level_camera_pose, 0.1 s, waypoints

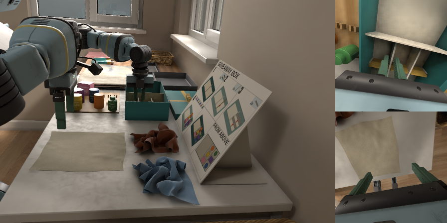R -249 294 701, 0 100 0, 14 0 -99, 110. L -95 404 1157, 0 100 0, 99 0 13, 16. Base. Camera 444, 3 35 94, 100 -7 0
R438573425500600500514500401110 L476601539500600500599500513016 B500500500

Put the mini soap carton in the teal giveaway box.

L475591540500600500599500513016
